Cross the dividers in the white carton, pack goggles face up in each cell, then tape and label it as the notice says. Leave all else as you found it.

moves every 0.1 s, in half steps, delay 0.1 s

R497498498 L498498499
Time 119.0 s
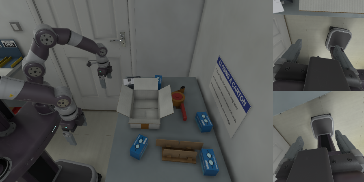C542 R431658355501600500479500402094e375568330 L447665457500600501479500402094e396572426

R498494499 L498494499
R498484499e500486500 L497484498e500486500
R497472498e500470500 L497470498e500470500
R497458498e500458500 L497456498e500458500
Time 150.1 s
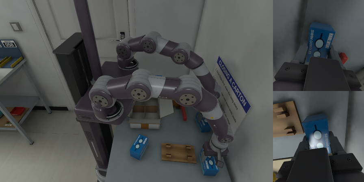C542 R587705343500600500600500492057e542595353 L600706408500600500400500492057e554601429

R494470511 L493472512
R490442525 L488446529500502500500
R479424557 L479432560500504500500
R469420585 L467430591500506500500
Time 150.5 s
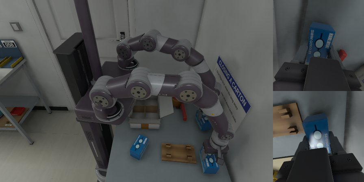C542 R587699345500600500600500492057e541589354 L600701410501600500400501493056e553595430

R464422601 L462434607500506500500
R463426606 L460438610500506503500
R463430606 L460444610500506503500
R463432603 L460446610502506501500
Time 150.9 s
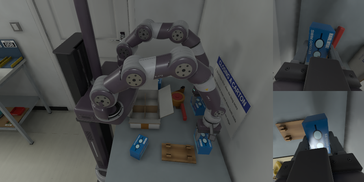C542 R580684364501600499600499492057e535572366 L592687430501600499400501497056e549576442

R463432606 L460444613
R462432607 L458446612502506501500
R462434607 L458446612502506501500
R462436605 L458448612502506501500
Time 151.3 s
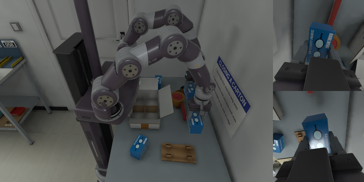C542 R573670386500600500600499492057e527560379 L584677453501600499400501501056e542563456

R467444594 L458448612502506501500
R473454578 L460450610502506501500
R483472545 L462456597502506501500
L469462579
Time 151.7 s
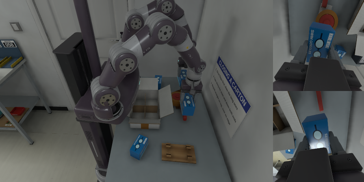C542 R566659405500600500600500492057e519553388 L575667476501600499400501505056e533554469

L482476546
L492490517
L499496502503502500500
hold
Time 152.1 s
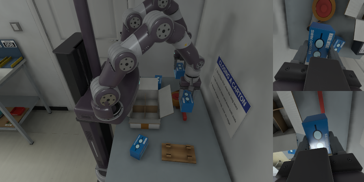C542 R565657408500600500600500492057e518553389 L571662487500600499400500507056e529551474

hold
hold
hold
R497498498
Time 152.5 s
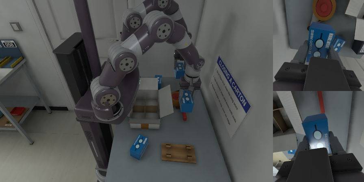C542 R565657408500600500600500492057e518553389 L571662487500600500400500507056e529551474

L497496498
hold
R497496498
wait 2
B496500500
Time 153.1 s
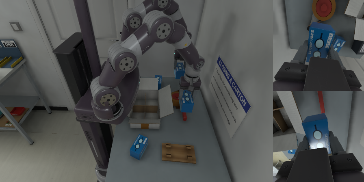C542 R565657407500600500600500492057e518553389 L571662487500600500400500507056e529550474

L497498498 B486500500
B471501500
R489494501500498497500 B457501500
B447501500
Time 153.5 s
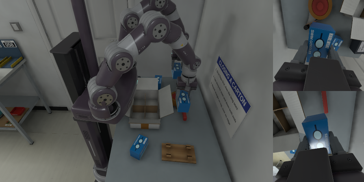C542 R559658409499600500600501492057e512552390 L565662488500600500400500507056e523550475

B441501501
R498500496 B439501501
B442501500
B450500500
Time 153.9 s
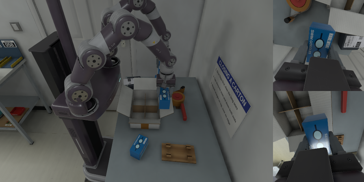C542 R533657415501600500600499493057e489552396 L539662494500600500400500507056e500550481

B462500500
B476500500
hold
hold
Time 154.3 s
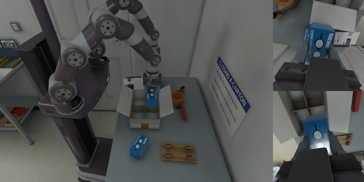C542 R518657418501600500600499493057e473553399 L525661497501600500400501507056e484551484

hold
hold
hold
hold
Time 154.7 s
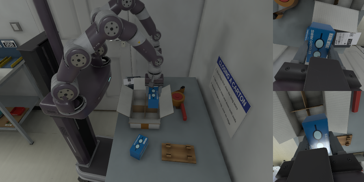C542 R521658417500600500600500493057e473553399 L527662496500600500400500507056e484551484

hold
hold
hold
hold
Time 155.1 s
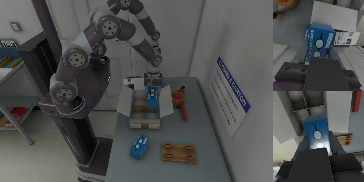C542 R520657417500600500600500493057e473553399 L526662496500600500400500507056e484551484

R497532500
R500568503
R503588502
R504582501
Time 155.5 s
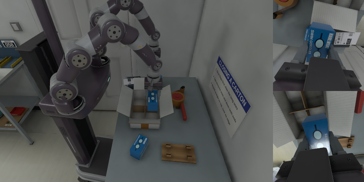C542 R520667418500600500600500493057e476557400 L526662496500600500400500507056e484550484

R502550501
hold
R496500499
hold
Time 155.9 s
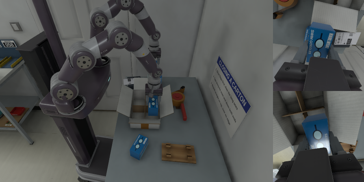C542 R521676418500600500600500493057e481564402 L526662496500600500400500507056e484550484

R498502499
R498522499499500494500
R494544498499500489500
R491558498498500486500
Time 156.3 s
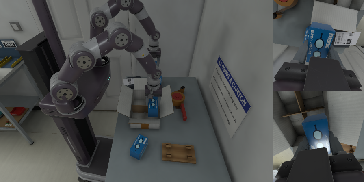C542 R521679418503600500600497493057e481565403 L526662496500600500400500507056e484551484

R494558498499500484500
R496552499499500484500
R496546499500498487500
R496528499499498492500
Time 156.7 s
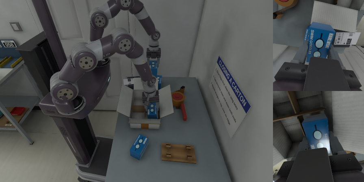C542 R521691418513599499599487493057e483572406 L526662496500600500400500507056e484550484

R498510499501500496500
hold
hold
R497498498
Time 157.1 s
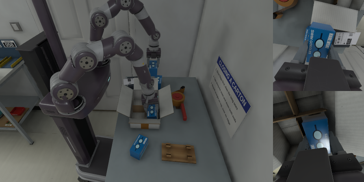C542 R521694418515599499599485494057e484575407 L526662496500600500400500507056e484550484

R496502499
R496506499
R498508499
R498510499
R497510498
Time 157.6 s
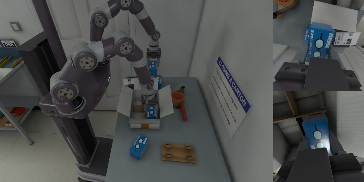C542 R520695418515599499599485494057e484576407 L526662496500600500400500507056e484550484

R496510499
R497508498
R497508498
R498508499
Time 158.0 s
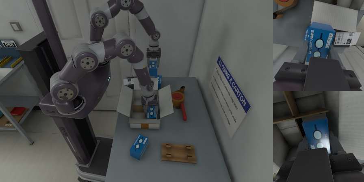C542 R520698418515599499599485494057e485578407 L526662496500600500400500507056e484550484

R498508499
R500508497499500507500
R497510498499500514500
R497510498501500518500
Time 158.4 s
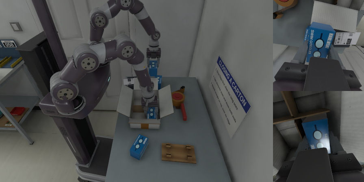C542 R520700418514599499599486494057e486580407 L526662496500600500400500507056e484550484

R497508500502500517500
R497508500503500512500
R496508499502500507500
R496508499
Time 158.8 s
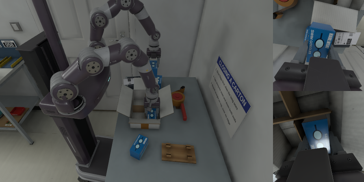C542 R520702418502600500600498494057e489583407 L526662496500600500400500507056e484550484

R498508499
R498498499
hold
hold
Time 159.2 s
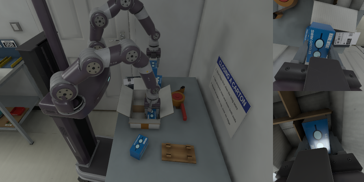C542 R520703418500600500600500494057e490584406 L526662496500600500400500507056e484550484

hold
hold
hold
R497498498500500500510
R497498498500500500505
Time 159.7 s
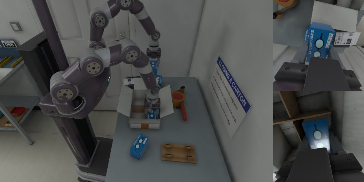C542 R520703418501600500600499494057e490584406 L526662496500600500400500507056e484550484

hold
hold
hold
hold
R498472499 L495488474
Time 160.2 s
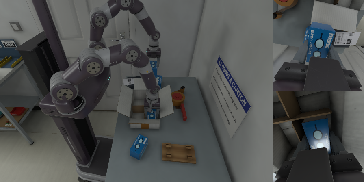C542 R520703418501600500600499494062e490584406 L526662496500600500400500507056e484550484

R498444499 L493482444
R498426499 L489490413
R496420495499502502500 L487506393
R492410484499506502500 L487520386
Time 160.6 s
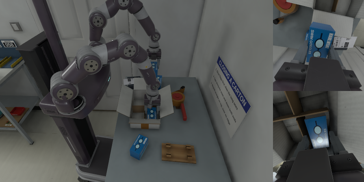C542 R520694418501600500600499494062e487576405 L526660487500600501400500507056e482549478

R487398467502510501508 L489530387
R476400443502516501500 L488538392
R465412422499520502515 L487546399
R455428404499522502500 L488552417
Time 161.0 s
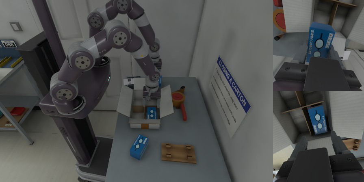C542 R518674412501600501599500487070e479560399 L524666464500600501400500507056e485551467

R453444395499524502507 L491552443
R452468389499524502500 L495532471499498502500
R450492388499526502500
R450528395499524502500 L498500499
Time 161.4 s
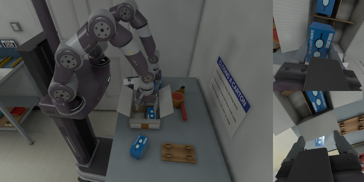C542 R509663391501600501596500471085e470548386 L523676451500600500400500507056e489558459

R454558406499522502500
R465588427499518502500
R477606449499514502500
R484606472497508500500
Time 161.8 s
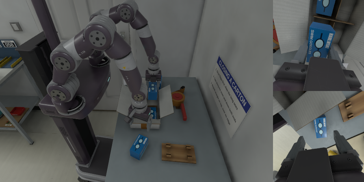C542 R501673372500600501590501456085e473553374 L523676451500600500400500506056e490558459

R488594486
R494556495498502499500
R496520499
hold
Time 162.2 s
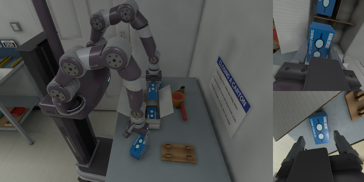C542 R499692368499600500588501453085e483567370 L523676451499600500400499507056e490558459

hold
hold
hold
R500500500
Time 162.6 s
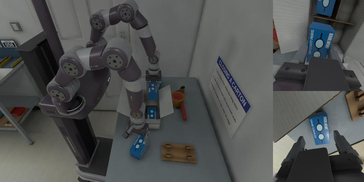C542 R499692368499600500588501453085e483567370 L523676451499600500400499507056e490558459

R502500501 L499498502
hold
hold
hold
L497524500499500492500
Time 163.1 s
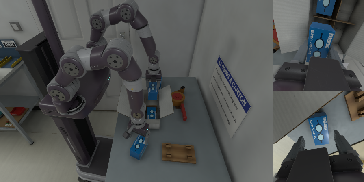C542 R499692368499600500588501453085e484567370 L523676451499600500400499506056e490558459

L497550500498502486500
L494562501499502484500
L497560500501500483500
L499556502498500483500
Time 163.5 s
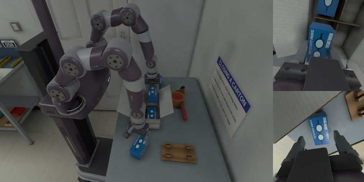C542 R499692368499600500588501453085e484567370 L523685451506600500400506507057e492563458

L497550500498500486500
R497498500 L497530500499500492500
hold
hold
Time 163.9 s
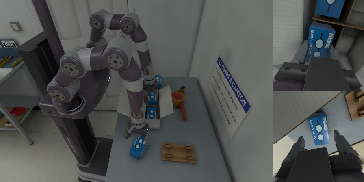C542 R499692368499600500588501453085e484567370 L523695451515599499401516507057e490573458

hold
L497500500
L497502500
L497506500
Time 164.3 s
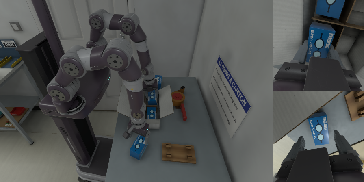C542 R499692368499600500588501453085e484567370 L523695451516599499401516507057e490573458

L496510502
L496510502
L499508502
L499510502
